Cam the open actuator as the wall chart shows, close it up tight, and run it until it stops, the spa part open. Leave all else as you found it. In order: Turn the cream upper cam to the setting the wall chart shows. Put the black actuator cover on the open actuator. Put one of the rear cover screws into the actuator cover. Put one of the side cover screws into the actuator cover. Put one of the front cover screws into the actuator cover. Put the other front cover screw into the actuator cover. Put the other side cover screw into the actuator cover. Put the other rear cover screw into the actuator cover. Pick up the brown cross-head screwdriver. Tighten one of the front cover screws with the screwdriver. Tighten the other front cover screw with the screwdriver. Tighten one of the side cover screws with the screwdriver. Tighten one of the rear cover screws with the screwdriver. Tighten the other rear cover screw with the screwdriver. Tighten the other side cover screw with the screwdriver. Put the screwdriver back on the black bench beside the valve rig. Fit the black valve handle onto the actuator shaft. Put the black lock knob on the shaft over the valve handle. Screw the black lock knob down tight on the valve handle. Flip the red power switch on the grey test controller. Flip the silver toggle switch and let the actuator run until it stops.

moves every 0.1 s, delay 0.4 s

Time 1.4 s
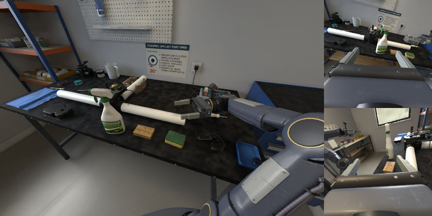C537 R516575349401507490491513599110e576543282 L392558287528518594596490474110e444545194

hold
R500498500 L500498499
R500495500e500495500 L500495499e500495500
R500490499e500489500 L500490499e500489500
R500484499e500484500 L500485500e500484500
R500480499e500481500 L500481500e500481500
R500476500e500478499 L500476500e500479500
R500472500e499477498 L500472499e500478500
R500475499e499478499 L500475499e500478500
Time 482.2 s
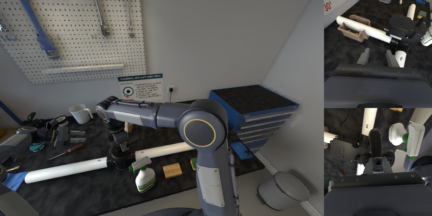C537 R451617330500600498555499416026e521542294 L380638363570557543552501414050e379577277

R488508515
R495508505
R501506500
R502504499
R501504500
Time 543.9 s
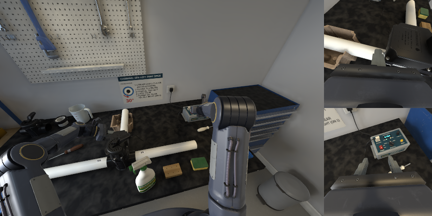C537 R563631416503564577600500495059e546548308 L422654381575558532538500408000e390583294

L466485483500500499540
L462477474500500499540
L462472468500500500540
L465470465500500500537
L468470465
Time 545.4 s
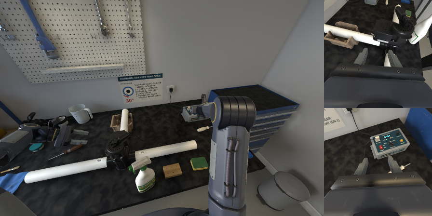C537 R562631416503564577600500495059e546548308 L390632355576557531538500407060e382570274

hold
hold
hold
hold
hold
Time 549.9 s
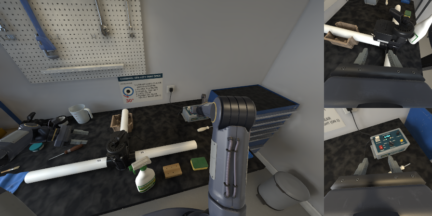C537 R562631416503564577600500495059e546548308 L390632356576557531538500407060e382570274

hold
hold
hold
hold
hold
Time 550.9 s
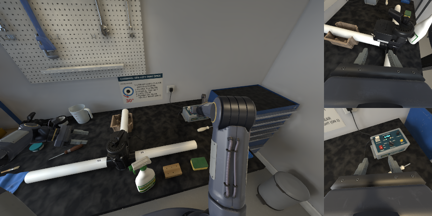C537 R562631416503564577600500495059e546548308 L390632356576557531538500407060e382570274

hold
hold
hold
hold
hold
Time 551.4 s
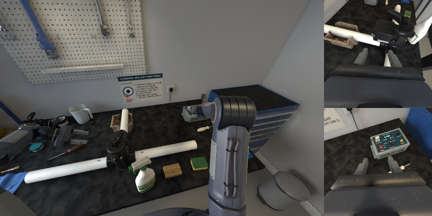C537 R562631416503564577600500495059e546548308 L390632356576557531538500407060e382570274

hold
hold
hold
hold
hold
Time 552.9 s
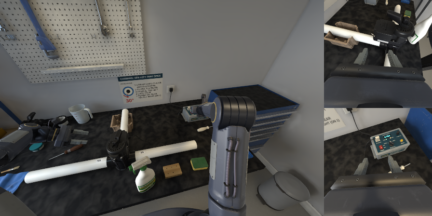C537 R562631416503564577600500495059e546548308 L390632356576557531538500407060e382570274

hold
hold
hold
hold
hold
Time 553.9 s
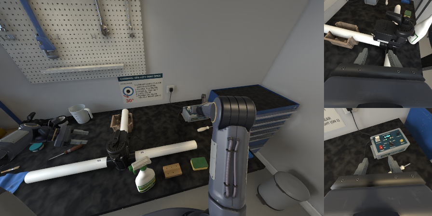C537 R562631416503564577600500495059e546548308 L390632356576557531538500407060e382570274

hold
hold
hold
hold
hold
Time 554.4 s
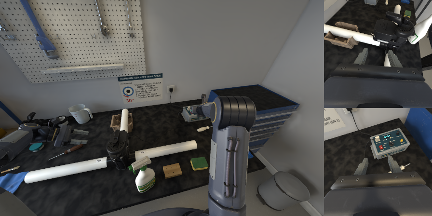C537 R562631416503564577600500495059e546548308 L390632356576557531538500407060e382570274

hold
hold
hold
hold
hold
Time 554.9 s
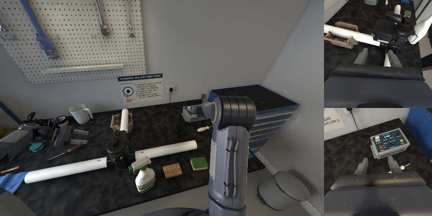C537 R562631416503564577600500495059e546548308 L390632356576557531538500407060e382570274

hold
hold
hold
hold
hold
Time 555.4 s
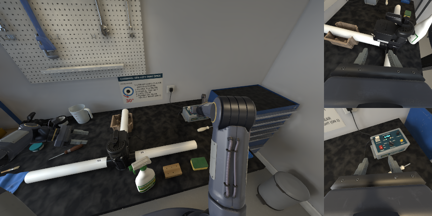C537 R562631416503564577600500495059e546548308 L390632356576557531538500407060e382570274

hold
hold
hold
hold
hold
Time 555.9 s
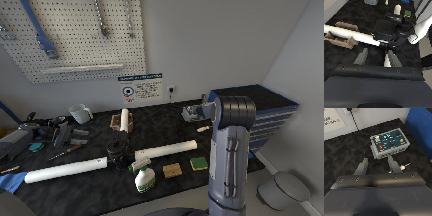C537 R562631416503564577600500495059e546548308 L390632356576557531538500407060e382570274

hold
hold
hold
hold
hold
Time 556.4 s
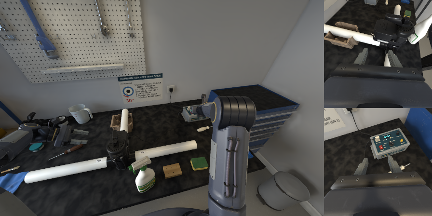C537 R562631416503564577600500495059e546548308 L390632356576557531538500407060e382570274

hold
hold
hold
hold
hold
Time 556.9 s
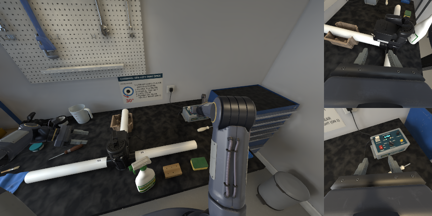C537 R562631416503564577600500495059e546548308 L390632356576557531538500407060e382570274

hold
hold
hold
hold
hold
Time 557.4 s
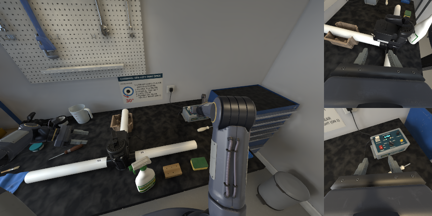C537 R562631416503564577600500495059e546548308 L390632356576557531538500407060e382570274

hold
hold
hold
hold
hold
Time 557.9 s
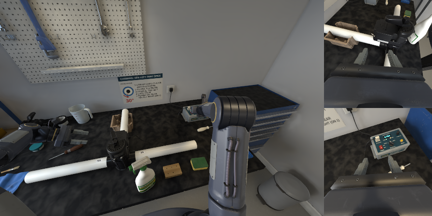C537 R562631416503564577600500495059e546548308 L390632356576557531538500407060e382570274

hold
hold
hold
hold
hold
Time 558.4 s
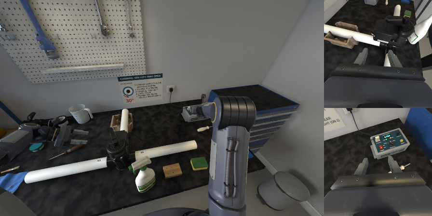C537 R562631416503564577600500495059e546548308 L390632356576557531538500407060e382570274

hold
hold
hold
hold
hold
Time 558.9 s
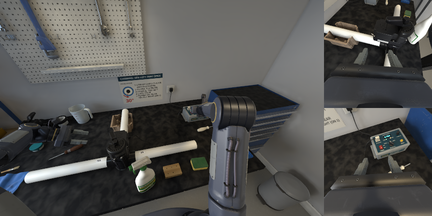C537 R562631416503564577600500495059e546548308 L390632356576557531538500407060e382570274

hold
hold
hold
hold
hold
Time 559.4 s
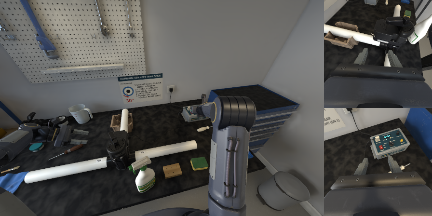C537 R562631416503564577600500495059e546548308 L390632356576557531538500407060e382570274

hold
hold
hold
hold
hold
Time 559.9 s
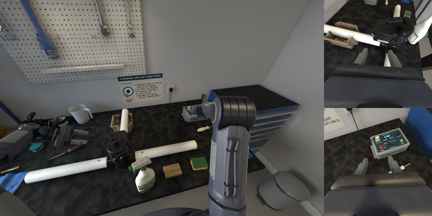C537 R562631416503564577600500495059e546548308 L390632356576557531538500407060e382570274

hold
hold
hold
hold
hold
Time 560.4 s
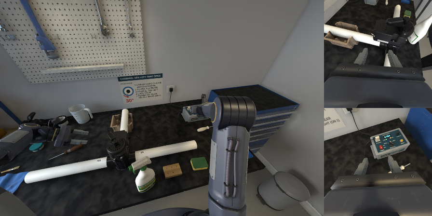C537 R562631416503564577600500495059e546548308 L390632356576557531538500407060e382570274

hold
hold
hold
hold
hold
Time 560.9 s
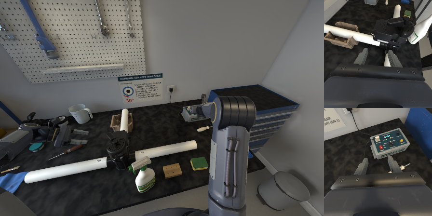C537 R562631416503564577600500495059e546548308 L390632356576557531538500407060e382570274

hold
hold
hold
hold
hold
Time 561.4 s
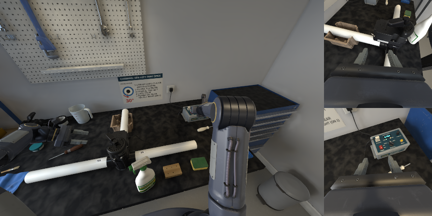C537 R562631416503564577600500495059e546548308 L390632356576557531538500407060e382570274

hold
hold
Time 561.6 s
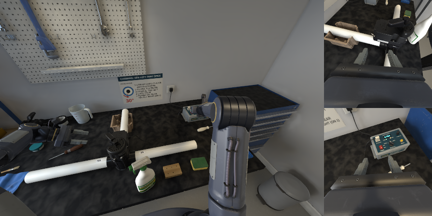C537 R562631416503564577600500495059e546548308 L390632356576557531538500407060e382570274

hold
hold
hold
hold
hold
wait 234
done
